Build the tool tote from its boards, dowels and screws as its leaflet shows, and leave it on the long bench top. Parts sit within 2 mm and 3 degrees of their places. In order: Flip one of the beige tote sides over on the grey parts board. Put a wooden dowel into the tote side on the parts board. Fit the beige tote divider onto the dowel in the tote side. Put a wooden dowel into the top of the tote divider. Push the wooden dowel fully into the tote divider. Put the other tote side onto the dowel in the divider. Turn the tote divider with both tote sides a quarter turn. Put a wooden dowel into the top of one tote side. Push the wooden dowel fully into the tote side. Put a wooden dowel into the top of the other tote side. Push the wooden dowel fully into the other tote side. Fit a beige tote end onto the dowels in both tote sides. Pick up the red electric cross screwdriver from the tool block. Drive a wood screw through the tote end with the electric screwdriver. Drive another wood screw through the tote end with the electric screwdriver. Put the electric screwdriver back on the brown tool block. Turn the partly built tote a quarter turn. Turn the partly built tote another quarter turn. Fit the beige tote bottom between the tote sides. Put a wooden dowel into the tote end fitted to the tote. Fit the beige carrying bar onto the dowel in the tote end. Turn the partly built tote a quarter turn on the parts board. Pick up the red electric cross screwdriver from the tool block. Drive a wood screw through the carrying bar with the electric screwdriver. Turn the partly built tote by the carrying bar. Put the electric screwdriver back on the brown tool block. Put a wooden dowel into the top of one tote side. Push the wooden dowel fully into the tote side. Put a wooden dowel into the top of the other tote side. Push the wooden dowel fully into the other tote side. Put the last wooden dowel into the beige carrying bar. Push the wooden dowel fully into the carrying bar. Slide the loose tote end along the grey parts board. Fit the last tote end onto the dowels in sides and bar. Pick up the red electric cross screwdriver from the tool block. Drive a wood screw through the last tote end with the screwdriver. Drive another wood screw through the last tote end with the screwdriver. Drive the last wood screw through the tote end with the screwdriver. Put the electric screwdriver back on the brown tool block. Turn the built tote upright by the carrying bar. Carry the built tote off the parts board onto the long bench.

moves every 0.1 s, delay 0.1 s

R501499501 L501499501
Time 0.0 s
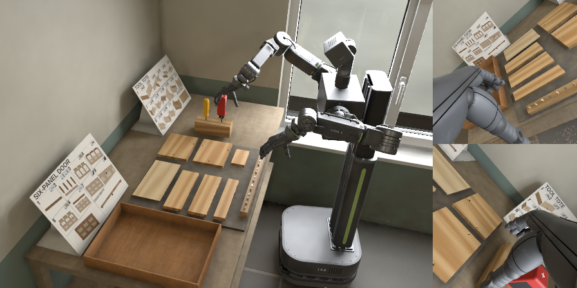C535 R516763700500600500401500512081t513490603i518589604m503590605r489590602l476588586e582711760 L559750583500600500599500488081t513510603i518411604m503410605r489410602l476412586e654720567

B500502500
B500507498
B501515496
B501524495
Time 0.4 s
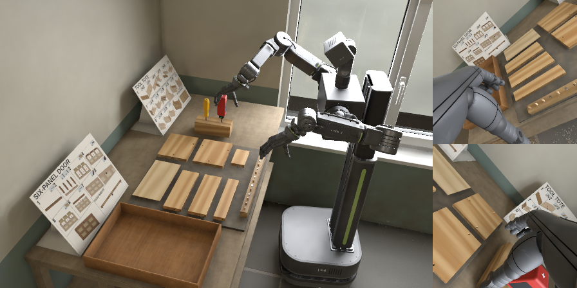C535 R516763699500600500401500512081t513490603i518589604m503590605r489590602l476588586e582711759 L559750582500600500599500488081t513510603i518411604m503410605r489410602l476412586e654720566

B502532494
B502538492
B503544490
B503550489
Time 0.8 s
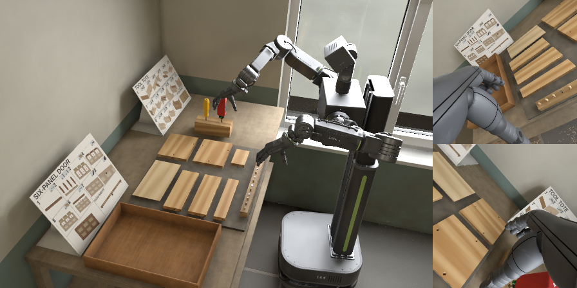C535 R513763688500600500401500514081t513490603i518589604m503590605r489590602l476588586e581711748 L554750570500600500599500486081t513510603i518411604m503410605r489410602l476412586e649720555

B503556488
B503560487
B504563486
B504565486
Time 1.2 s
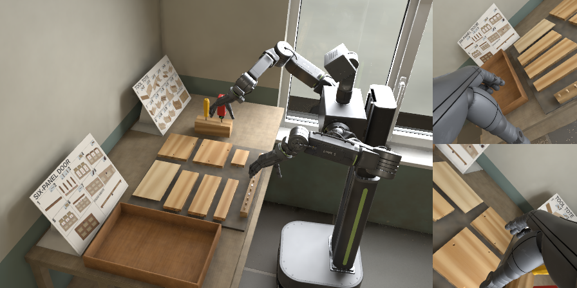C535 R509763670500600500402500518081t513490603i518589604m503590605r489590602l476588586e580711729 L546750551500600500598500482081t513510603i518411604m503410605r489410602l476412586e641720533

R501500501 B504567486
B504568486
L502499501 B504567485
B504565485
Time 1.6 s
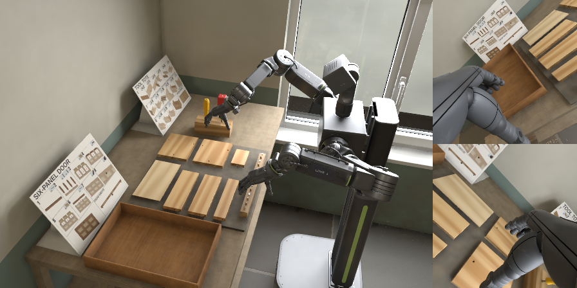C535 R504763649500600500402500522081t513490603i518589604m503590605r489590602l476588586e576711705 L535750528500600500598500478081t513510603i518411604m503410605r489410602l476412586e630720507

B504563486
B504560487
B503556488
B503550489
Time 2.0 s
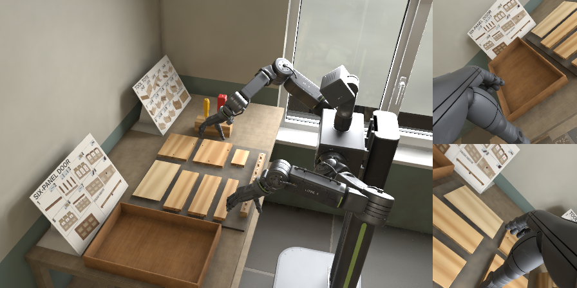C535 R497763630500600500403500526081t513490603i518589604m503590605r489590602l476588586e572711683 L524750508500600500597500474081t513510603i518411604m503410605r489410602l476412586e618720483

B503544491
B502538492
B501532493
B501524494
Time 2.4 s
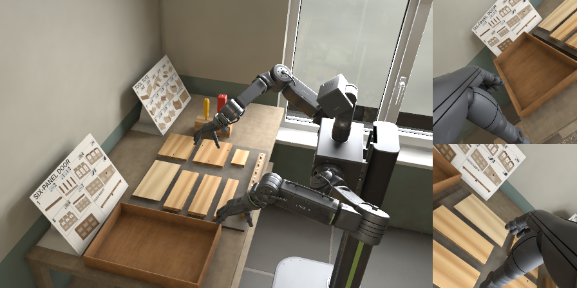C535 R493763618500600500404500528081t513490603i518589604m503590605r489590602l476588586e569711667 L517750496500600500596500472081t513510603i518411604m503410605r489410602l476412586e609720465

B501516497
B501508499
hold
hold
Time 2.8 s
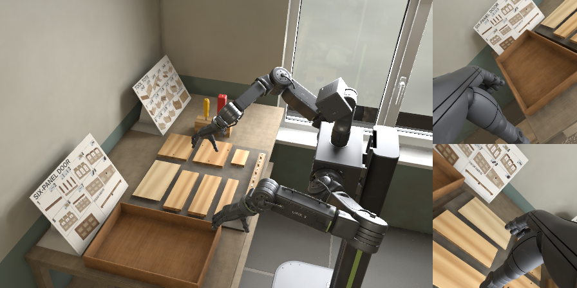C535 R491763612500600500404500529081t513490603i518589604m503590605r489590602l476588586e567711661 L514750490500600500596500471081t513510603i518411604m503410605r489410602l476412586e605720458

hold
hold
hold
hold
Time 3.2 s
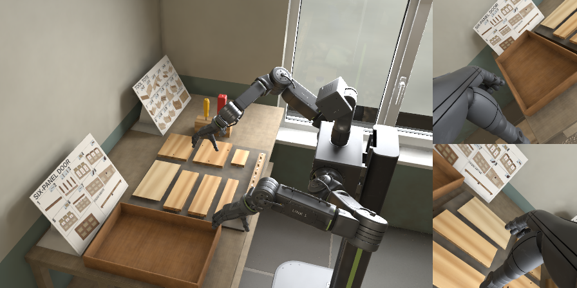C535 R491763613500600500404500529081t513490603i518589604m503590605r489590602l476588586e567711661 L514750490500600500596500471081t513510603i518411604m503410605r489410602l476412586e605720458

hold
hold
hold
hold
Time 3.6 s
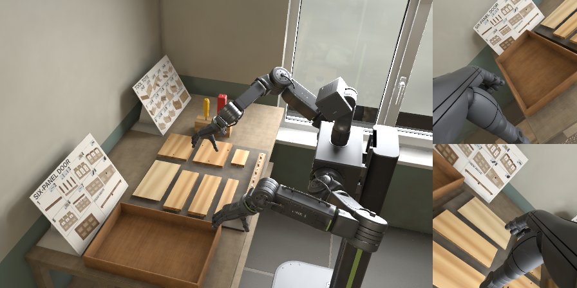C535 R491763613500600500404500529081t513490603i518589604m503590605r489590602l476588586e567711661 L514750490500600500596500471081t513510603i518411604m503410605r489410602l476412586e605720458

hold
R498504499
R493510498
R486521495
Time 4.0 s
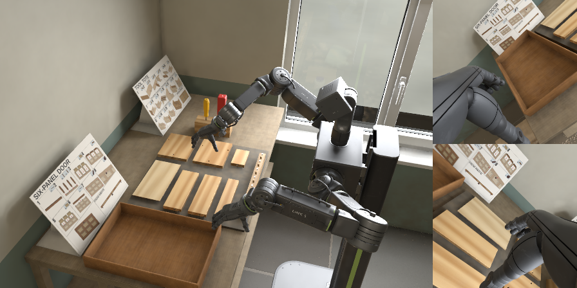C535 R491764612500600500404500529081t513490603i518589604m503590605r489590602l476588586e567711660 L514750490500600500596500471081t513510603i518411604m503410605r489410602l476412586e605720458

R479531493
R474539491
R470543490
R469546489500499501500
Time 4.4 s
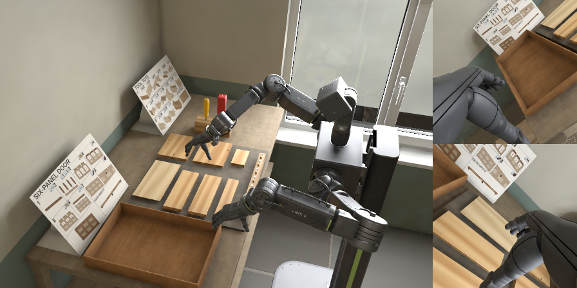C535 R483775610501600500404501529081t513490603i518589604m503590605r489590602l476588586e562717656 L514750490500600500596500471081t513510603i518411604m503410605r489410602l476412586e605720458

R468547489
R468547489
R468546489e483548469
R472545490e486554471
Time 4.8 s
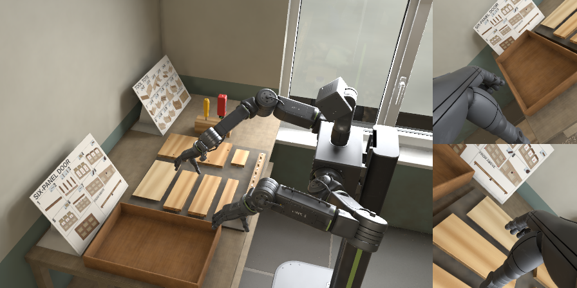C535 R472791606501600500404501528081t513490603i518589604m503590605r489590602l476588586e554729647 L514750490500600500596500471081t513510603i518411604m503410605r489410602l476412586e605720458

R477543492e490553473
R485540495e494546479
R492535498e498538485
R497526499e500529491
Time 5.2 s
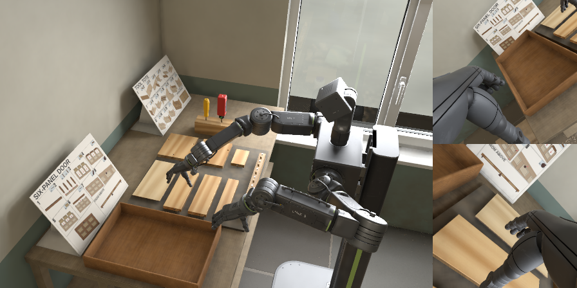C535 R464805603501600500404501528081t513490603i518589604m503590605r489590602l476588586e550746637 L514750490500600500596500471081t513510603i518411604m503410605r489410602l476412586e605720458

R500517501
R501509501
hold
hold
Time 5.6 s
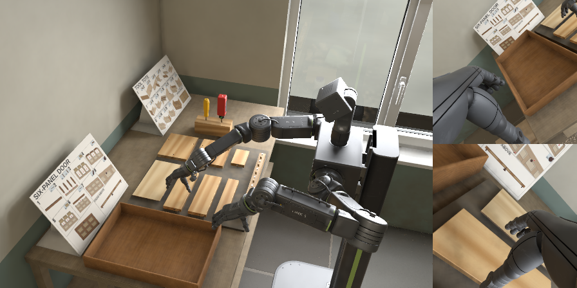C535 R463811603500600500404500528081t513490603i518589604m503590605r489590602l476588586e550754636 L514750490500600500596500471081t513510603i518411604m503410605r489410602l476412586e605720458

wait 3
R502499501
R503498501
hold
hold
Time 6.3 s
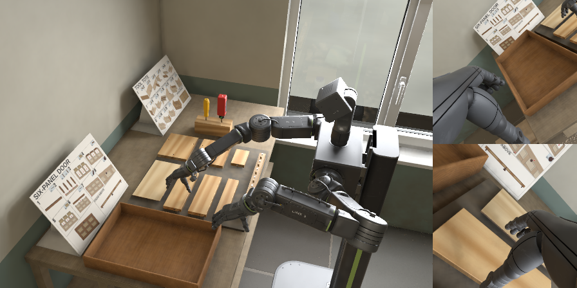C535 R463811603500600500404500528081t513490603i518589604m503590605r489590602l476588586e550754636 L514750490500600500596500471081t513510603i518411604m503410605r489410602l476412586e605720458

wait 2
L499500501501500500500
L492501501504499501500
L482502502508499502500e481515492
L470505504512498503500e469525489
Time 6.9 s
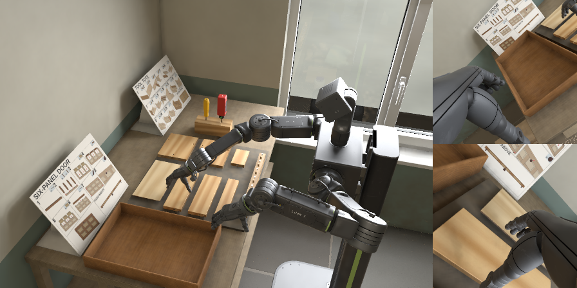C535 R463811603500600500404500528081t513490603i518589604m503590605r489590602l476588586e550754636 L513750490500600501596500471081t513510603i518411604m503410605r489410602l476412586e604721458

L459509507516498503500e458534488
L448514512520497502500e447540491
L440518519522497501500e438546496
L433523529524496499500e429549504
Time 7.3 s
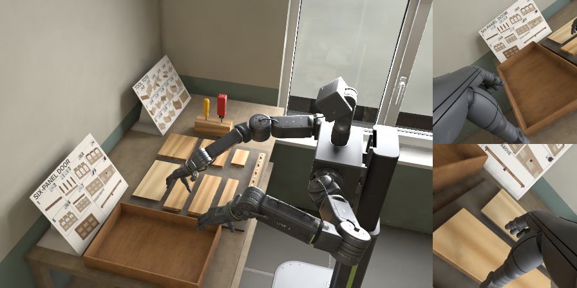C535 R463811603500600500404500528081t513490603i518589604m503590605r489590602l476588586e550754636 L502752492498599516596506474081t513510603i518411604m503410605r489410602l476412586e591731455

L429527540524497497500
L428531553524497495500
L432533565522498493500e423544535
L438532575519499492500
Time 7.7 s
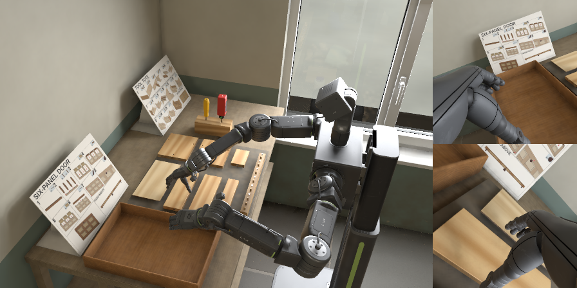C535 R463811603500600500404500528081t513490603i518589604m503590605r489590602l476588586e550754636 L479760503500590543597510479081t513510603i518411604m503410605r489410602l476412586e566748458

L446529581516500492500
L456526583513500492500
L466522580510501493500
L476518571507501494500
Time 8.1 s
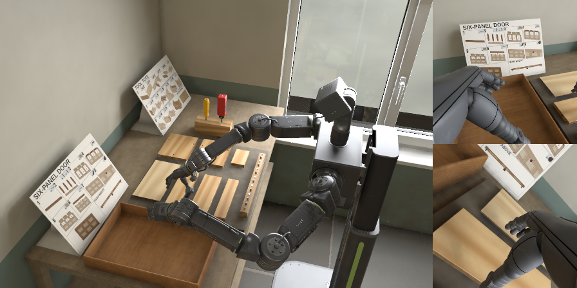C535 R463811603500600500404500528081t513490603i518589604m503590605r489590602l476588586e550753636 L456772532510577563598503481081t513510603i518411604m503410605r489410602l476412586e543760474

L484513558505501495500
L491508541
L497503524502500498500
L500500510
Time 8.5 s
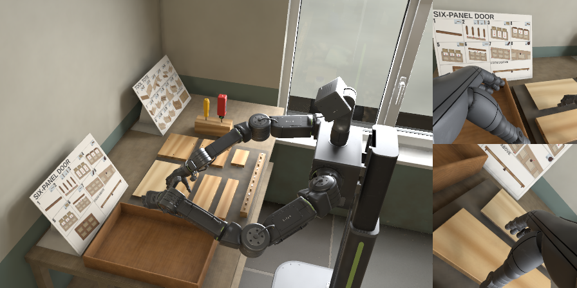C535 R463811603500600500404500528081t513490603i518589604m503590605r489590602l476588586e550753636 L449777553516571568598497480081t513510603i518411604m503410605r489410602l476412586e532764489

Le498497502
hold
hold
hold
